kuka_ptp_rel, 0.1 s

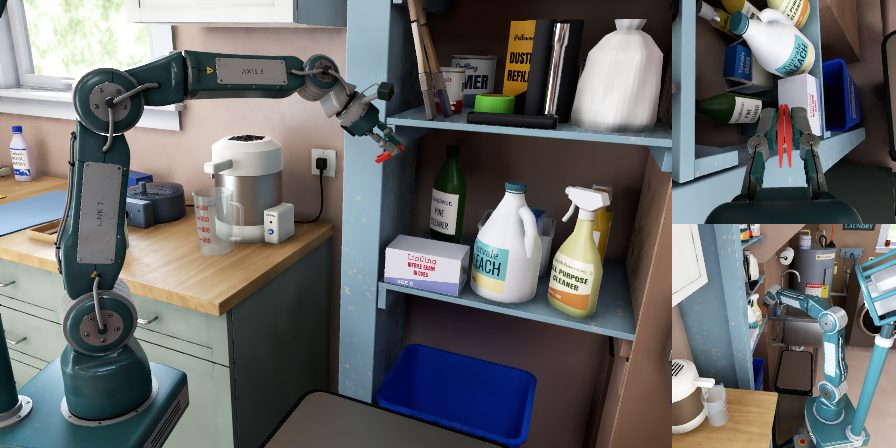R joints 55 3 89 -23 41 -105, 304 -487 1271, 22 -75 -63, -80 23 -55, 12. Base. Camera -725 -519 1459, 94 13 -33, 15 -99 2

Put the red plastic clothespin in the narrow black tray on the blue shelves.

PTP_REL {A1 2.12, A2 1.03, A3 -2.28, A4 1.81, A5 -2.36, A6 -4.12}
GRIP(0.0)
